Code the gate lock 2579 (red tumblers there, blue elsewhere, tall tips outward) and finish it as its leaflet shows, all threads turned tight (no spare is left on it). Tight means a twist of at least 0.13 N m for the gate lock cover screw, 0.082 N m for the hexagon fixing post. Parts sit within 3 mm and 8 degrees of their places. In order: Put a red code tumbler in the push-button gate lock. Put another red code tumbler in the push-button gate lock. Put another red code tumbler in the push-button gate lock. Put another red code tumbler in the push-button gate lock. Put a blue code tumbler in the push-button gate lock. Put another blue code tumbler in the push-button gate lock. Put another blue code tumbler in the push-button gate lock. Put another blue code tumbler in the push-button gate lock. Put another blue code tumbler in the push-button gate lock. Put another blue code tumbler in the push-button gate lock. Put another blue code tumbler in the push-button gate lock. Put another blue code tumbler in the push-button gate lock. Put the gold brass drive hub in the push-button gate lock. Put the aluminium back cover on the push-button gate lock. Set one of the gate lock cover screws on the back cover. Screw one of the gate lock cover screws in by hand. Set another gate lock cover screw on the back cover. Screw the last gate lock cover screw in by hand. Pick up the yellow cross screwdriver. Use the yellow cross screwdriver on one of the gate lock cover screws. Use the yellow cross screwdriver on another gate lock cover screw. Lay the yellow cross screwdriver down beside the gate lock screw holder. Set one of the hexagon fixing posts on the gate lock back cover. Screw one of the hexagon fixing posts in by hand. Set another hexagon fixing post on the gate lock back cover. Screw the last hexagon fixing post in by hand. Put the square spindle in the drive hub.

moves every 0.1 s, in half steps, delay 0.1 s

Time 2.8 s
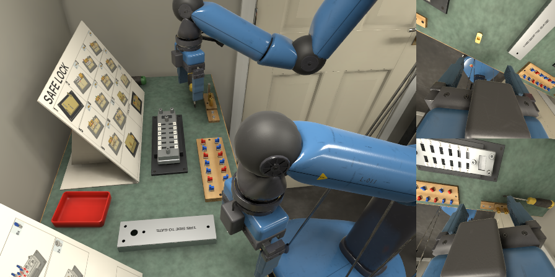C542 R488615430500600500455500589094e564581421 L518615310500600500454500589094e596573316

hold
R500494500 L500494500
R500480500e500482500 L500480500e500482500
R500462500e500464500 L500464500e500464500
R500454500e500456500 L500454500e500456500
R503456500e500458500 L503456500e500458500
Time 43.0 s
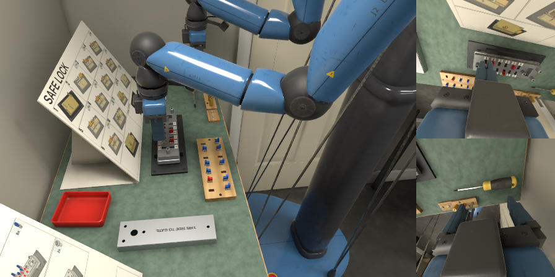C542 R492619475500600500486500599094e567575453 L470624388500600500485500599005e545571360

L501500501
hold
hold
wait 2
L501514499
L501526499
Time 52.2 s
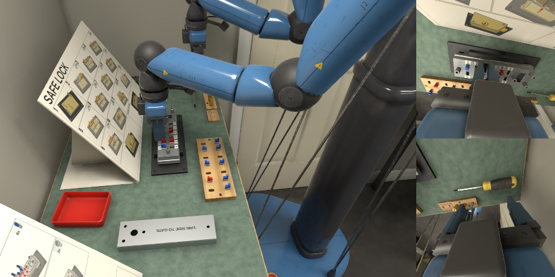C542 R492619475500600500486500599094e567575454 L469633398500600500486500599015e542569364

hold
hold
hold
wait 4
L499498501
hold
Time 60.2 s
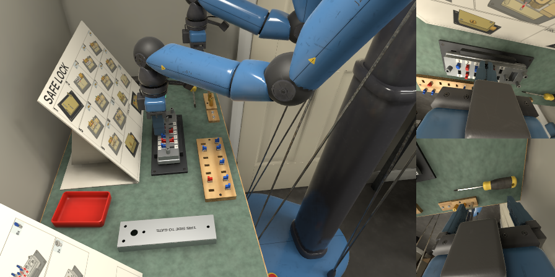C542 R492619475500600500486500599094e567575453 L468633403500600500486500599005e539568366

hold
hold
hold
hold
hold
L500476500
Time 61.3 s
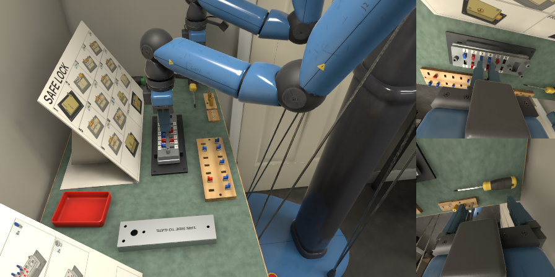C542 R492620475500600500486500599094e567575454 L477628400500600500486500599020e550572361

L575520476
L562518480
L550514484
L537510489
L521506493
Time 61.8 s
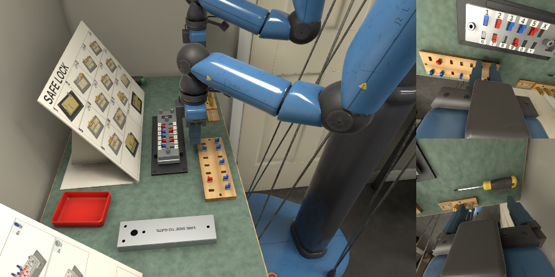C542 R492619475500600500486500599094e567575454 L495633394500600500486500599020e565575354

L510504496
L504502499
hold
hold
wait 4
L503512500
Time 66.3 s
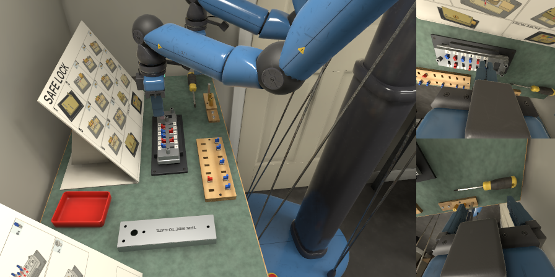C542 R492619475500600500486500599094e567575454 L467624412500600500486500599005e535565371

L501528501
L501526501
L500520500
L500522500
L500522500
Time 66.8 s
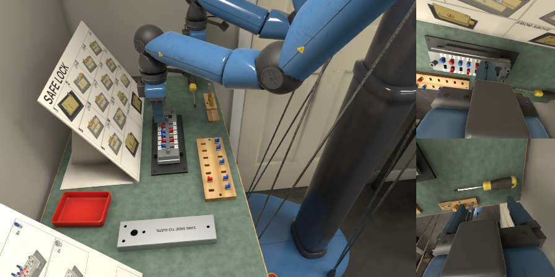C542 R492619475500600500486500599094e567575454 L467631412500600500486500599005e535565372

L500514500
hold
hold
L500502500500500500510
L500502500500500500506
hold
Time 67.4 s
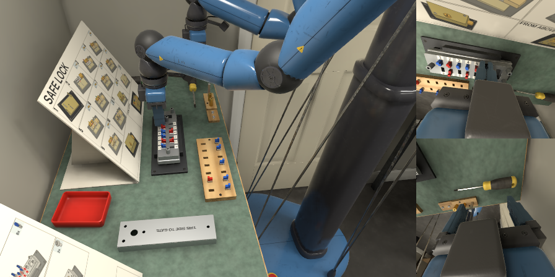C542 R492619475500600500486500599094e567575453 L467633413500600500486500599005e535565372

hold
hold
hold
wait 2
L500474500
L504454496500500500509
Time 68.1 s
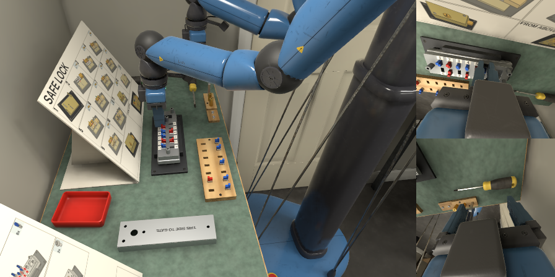C542 R492619475500600500486500599094e567575454 L467633412500600500486500599011e535565372

L528468475
L554492452
L568504438
L574510432
L574512432
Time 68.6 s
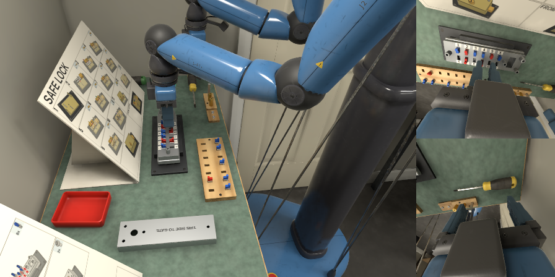C542 R492619475500600500486500599094e567575454 L479627402500600500486500599020e551572361

L572514434
L571514435
L571512435
L571512435
L571512438
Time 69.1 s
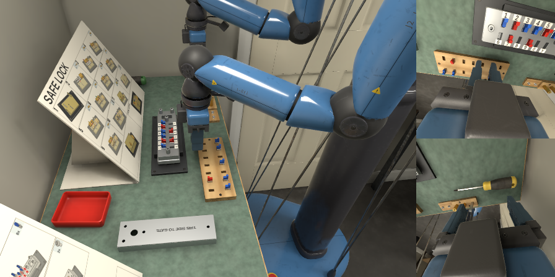C542 R492619475500600500486500599094e567575454 L499631383500600500486500599020e574576349

L564510442
L554508449
L542508460
L531506472
L520504483
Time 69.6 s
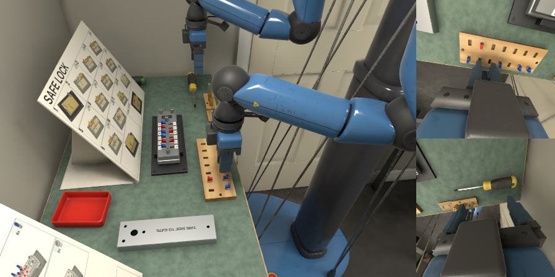C542 R492619475500600500486500599094e567575454 L514633369500600500486500599020e590573344

L510502493
L503500497
hold
hold
L500500500
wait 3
L501512499
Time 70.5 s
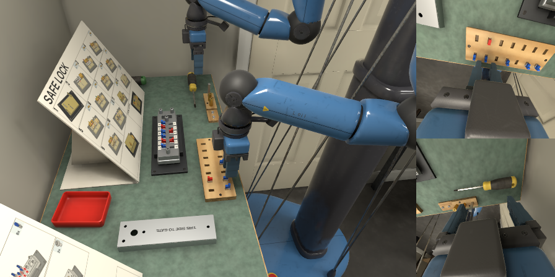C542 R492619475500600500486500599094e567575454 L516634368500600500486500599020e592573343

L501526499
L501526499
L500520500
L500512500
hold
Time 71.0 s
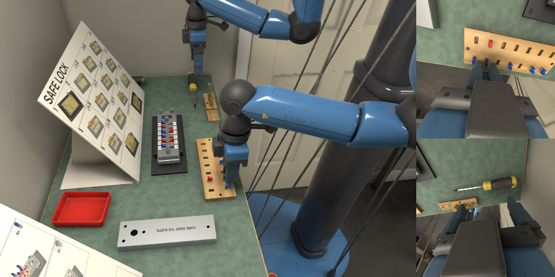C542 R492619475500600500486500599094e567575454 L516639368500600500486500599020e592573343

hold
L500498500500500500480
hold
hold
hold
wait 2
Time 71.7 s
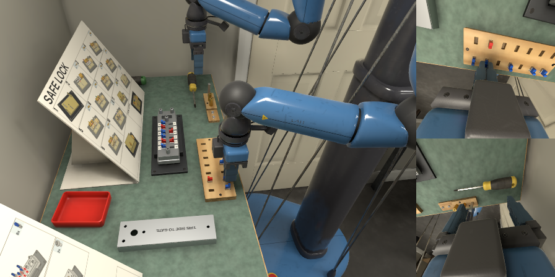C542 R492619475500600500486500599094e567575454 L516639368500600500486500599005e592573343

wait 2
L500476500
L499452501
L490436507
L476432516
L449454531
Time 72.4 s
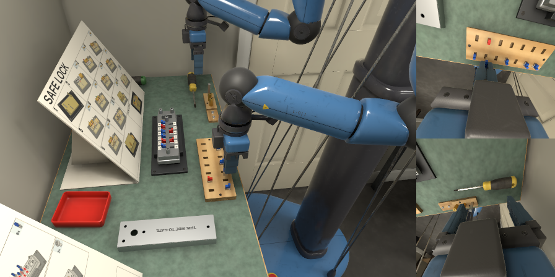C542 R492619475500600500486500599094e567575454 L514628369500600500486500599005e589574344

L425484547
L412498554
L412500554
L419498549
L429498542
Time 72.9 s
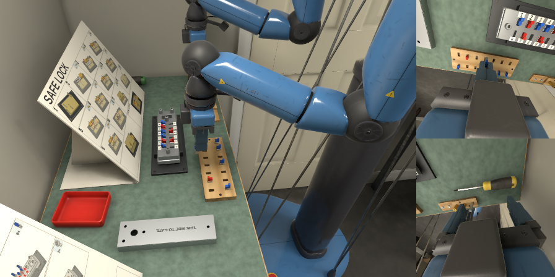C542 R491619475500600500486500599094e567575454 L493624382501600500486501599005e564575353

L445498533
L460498525
L476498516
L487500507
L494500503
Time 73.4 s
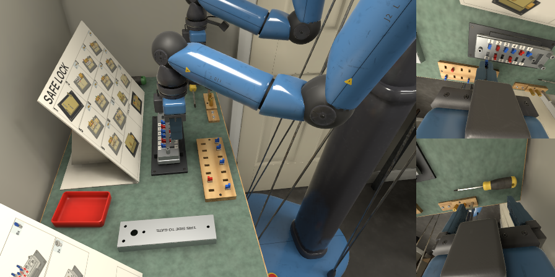C542 R492619475500600500486500599094e567575453 L481624389500600500486500599005e554573358

hold
hold
hold
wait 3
L500514500
L500526500
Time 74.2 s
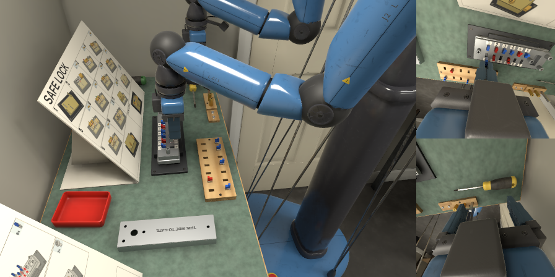C542 R492619475500600500486500599094e567575454 L481625389500600500486500599005e554573358

L500526500
L500522500
L500522500
L500522500
L500514500
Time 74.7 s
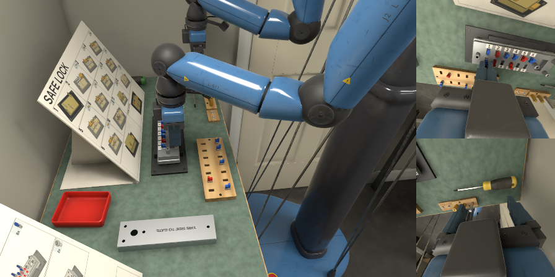C542 R492619475500600500486500599094e567575454 L481632389500600500486500599005e554573358

hold
hold
L501502499500500500510
L501502499500500500506
hold
hold
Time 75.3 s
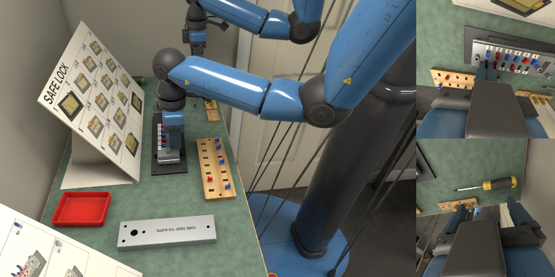C542 R492619475500600500486500599094e567575454 L481633389500600500486500599011e554573357

L500500500
hold
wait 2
L500476500
L507456499500500500509
L534470492
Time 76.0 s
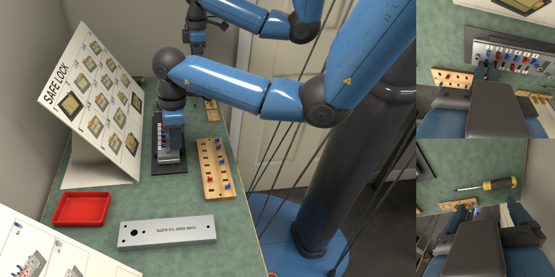C542 R492619475500600500486500599094e567575454 L481629389500600500486500599011e555573357

L565498483
L583516479
L589520479
L581520479
L568518483
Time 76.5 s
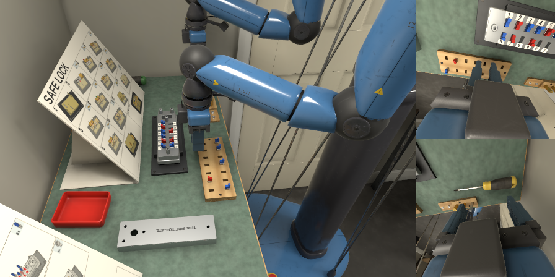C542 R492619475500600500486500599094e567575454 L500630384500600500486500599020e574576349

L552514487
L538510490
L524508493
L514504497
hold
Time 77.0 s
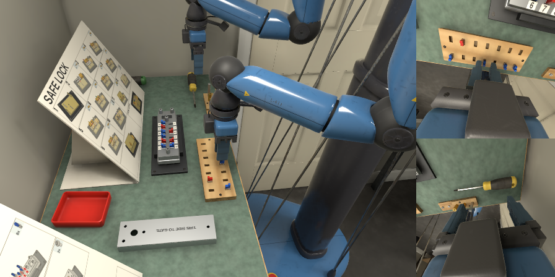C542 R492619475500600500486500599094e567575454 L512634381500600500486500599020e583575344

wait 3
L500500500
hold
hold
L501512499
L501526499
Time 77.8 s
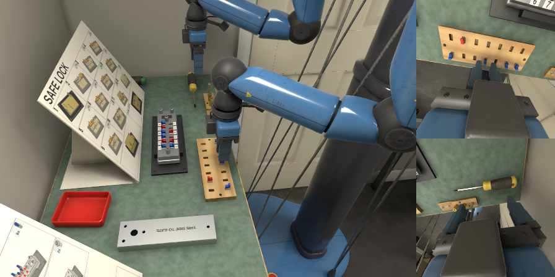C542 R492619475500600500486500599094e567575454 L512635381500600500486500599020e583575344

L500528500
L500520500
L500510500
hold
hold
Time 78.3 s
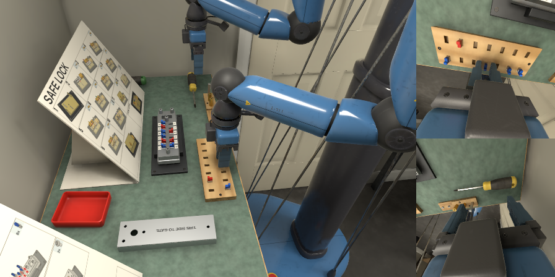C542 R492619475500600500486500599094e567575454 L512639381500600500486500599020e583575344

L500500500500500500480
hold
hold
hold
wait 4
L500476500
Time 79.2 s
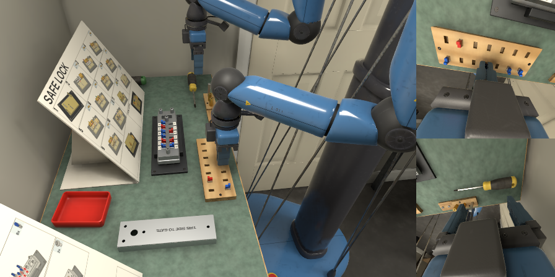C542 R492619475500600500486500599094e567575454 L512639381500600500486500599005e583575344

L499452501
L492436506
L477432511
L450454524
L425482538
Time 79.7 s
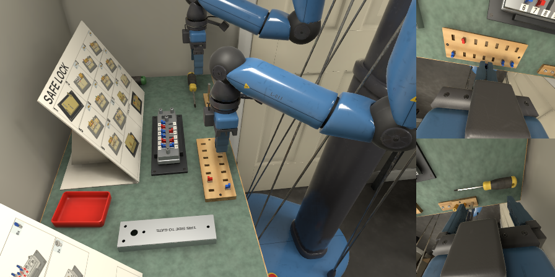C542 R492619475500600500486500599094e567575454 L508625383500600500486500599005e576575347

L414496544
L411498544
L419498541
L432498534
L448498527
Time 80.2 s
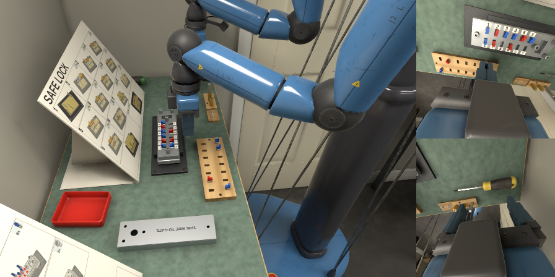C542 R491619475500600500486500599094e567575454 L485624395501600500486500599005e554573359

L460498520
L476500513
L487500507
L494500503
hold
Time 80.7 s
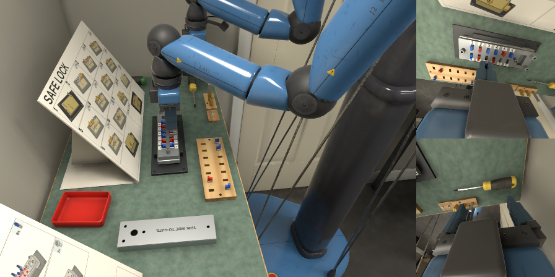C542 R492619475500600500486500599094e567575453 L477624399500600500486500599005e548571362

hold
hold
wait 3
L500514500
L500528500
L500526500
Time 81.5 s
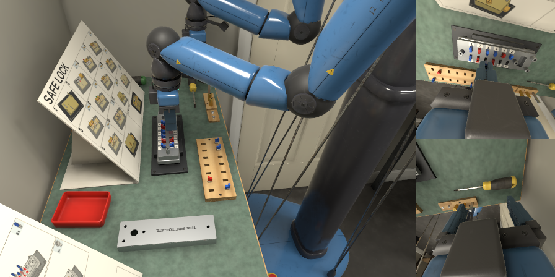C542 R492619475500600500486500599094e567575454 L477627399500600500486500599005e548571362

L500522500
L501522499
L501522499
L500514500
hold
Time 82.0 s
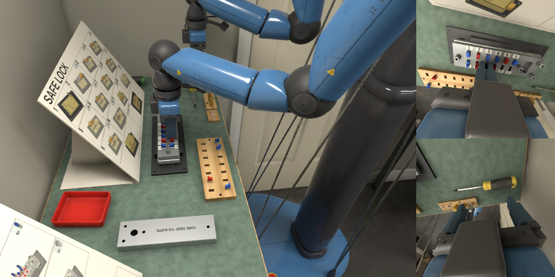C542 R492619475500600500486500599094e567575454 L477633399500600500486500599005e548571362

hold
L500502500500500500510
L500502500500500500506
hold
hold
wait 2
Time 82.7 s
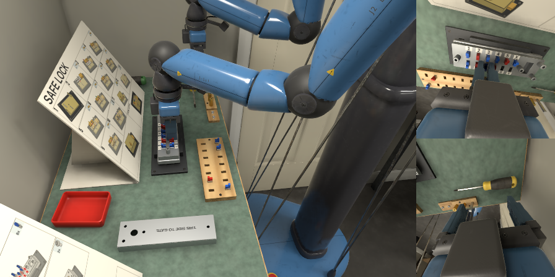C542 R492619475500600500486500599094e567575454 L477633399500600500486500599011e548571362

L503474500
L508454500500500500509
L535472496
L568500492
L586514490
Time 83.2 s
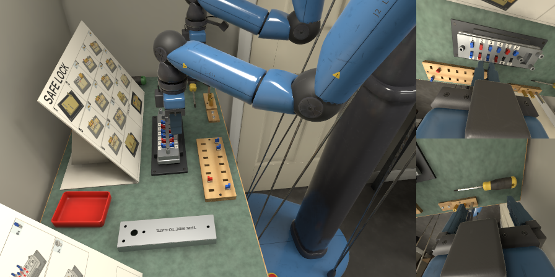C542 R491620475500600500486500599094e567575454 L485628398500600500486500599020e555573359

L592518490
L583520490
L571518492
L557514494
L541510496
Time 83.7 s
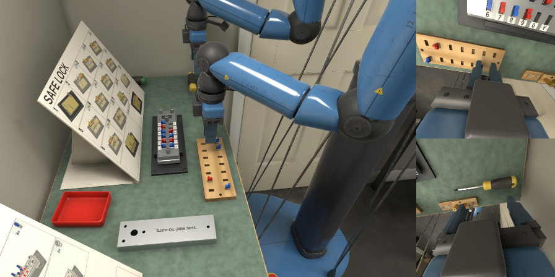C542 R492619475500600500486500599094e567575454 L506633396500600500486500599020e572576350

L525506497
L513504499
L506502500
hold
hold
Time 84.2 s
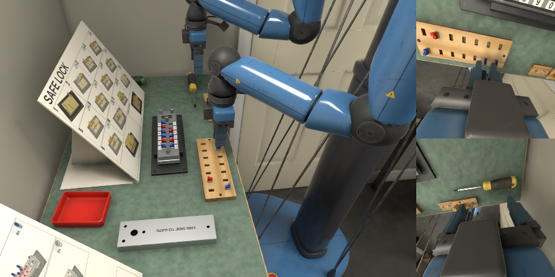C542 R492619475500600500486500599094e567575454 L510634395500600500486500599020e574576348

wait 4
L501512499
L501526499
L501526499
L500520500
L500512500
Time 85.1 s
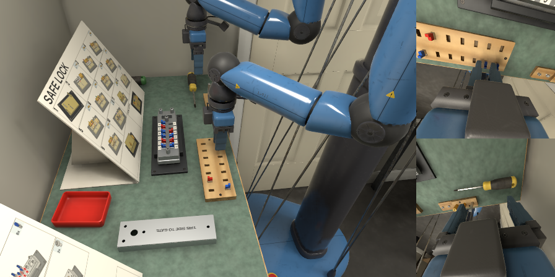C542 R492619475500600500486500599094e567575454 L510638395500600500486500599020e574576348

hold
hold
L500498500500498500480
hold
L500500500
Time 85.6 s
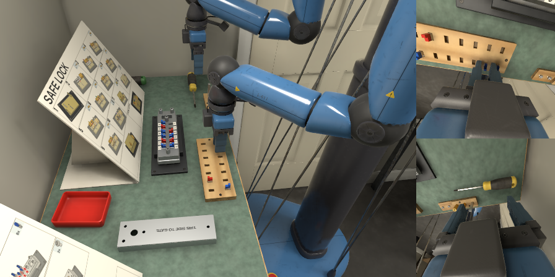C542 R492619475500600500486500599094e567575454 L510639395500600500485500599020e574576348

hold
hold
hold
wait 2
L500478500
L500454500
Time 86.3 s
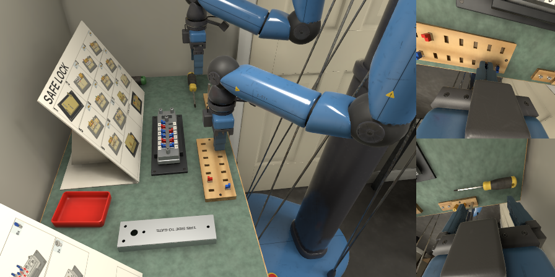C542 R492619475500600500486500599094e567575454 L510639395500600500485500599005e574576348

L493438504
L480432508
L452452520
L425480530
L412494534
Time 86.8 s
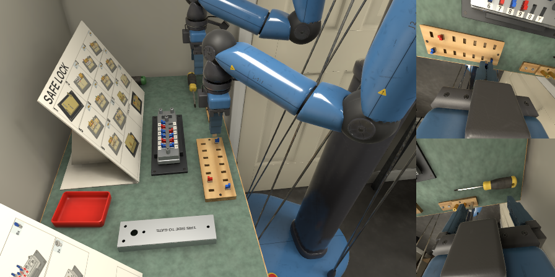C542 R492619475500600500486500599094e567575453 L502624398500600500485500599005e565575354

L411498535
L419498530
L432498525500502503500
L448498521
L462498516
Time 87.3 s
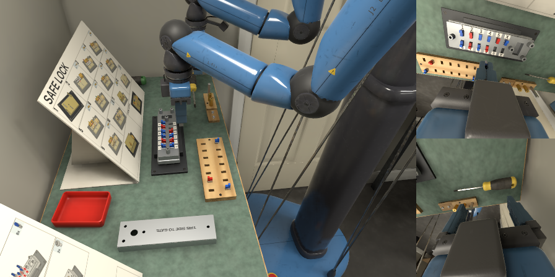C542 R492619475500600500486500599094e567575454 L480624407500600499486501599005e547571365

L476498510
L487500504
L496500501
hold
hold
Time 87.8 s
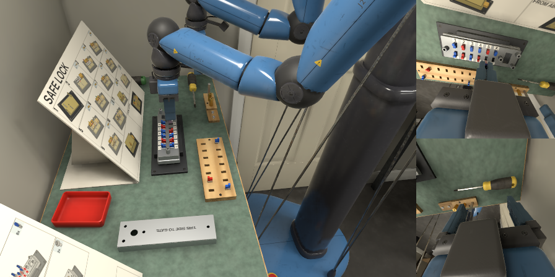C542 R492619475500600500486500599094e567575453 L476624409500600500486500599005e544569367

L500500500
hold
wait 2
L500514500
L500528500
L501526501
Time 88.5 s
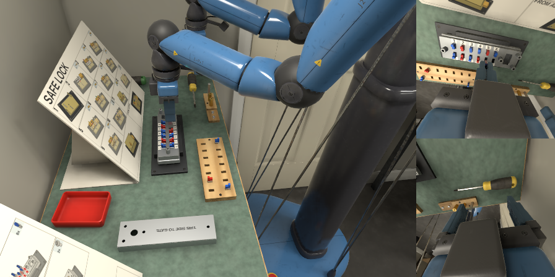C542 R492619475500600500486500599094e567575454 L476627409500600500486500599005e544569367

L501520501
L500522500
L500524500
L500514500
hold
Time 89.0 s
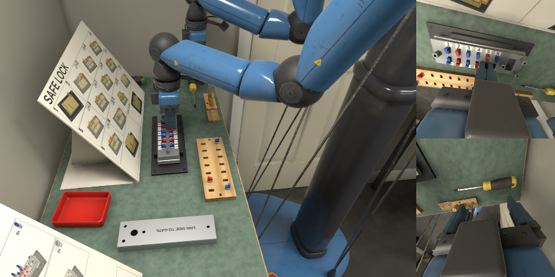C542 R492619475500600500486500599094e567575454 L476633409500600500486500599005e544569367

hold
L501502499501500499510
L501502499501500499506
hold
hold
hold
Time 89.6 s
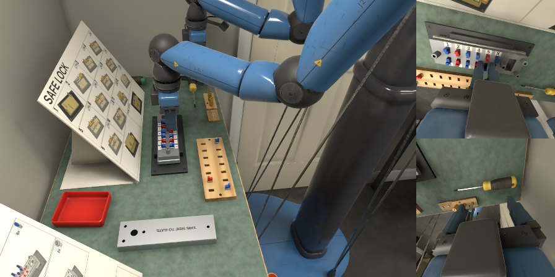C542 R492619475500600500486500599094e567575454 L476633409500600500486500599015e544569367

hold
hold
hold
hold
hold
